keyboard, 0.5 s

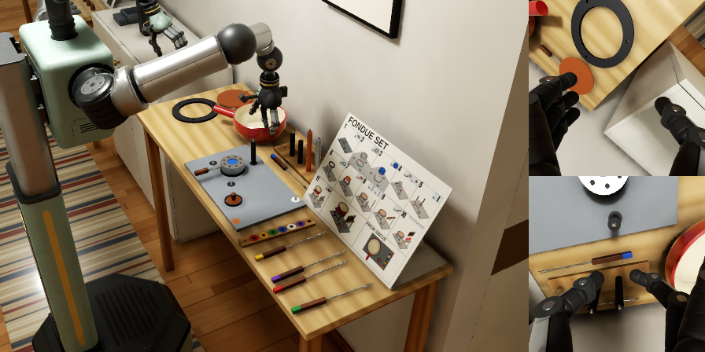R 8 995 1636, -1 100 0, -37 0 93, 29, tips 0 -24 145, 23 97 134, 0 22 146, -23 101 131. L -353 932 2076, 32 94 -9, -85 33 41, 88, tips 0 54 145, 23 -52 147, 0 -52 147, -23 -52 147. Base. Camera 1135, 0 59 81, 100 1 0

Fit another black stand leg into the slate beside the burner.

R> d43 r7 w16 q53 index 0 1 -1 ring 0 0 -1
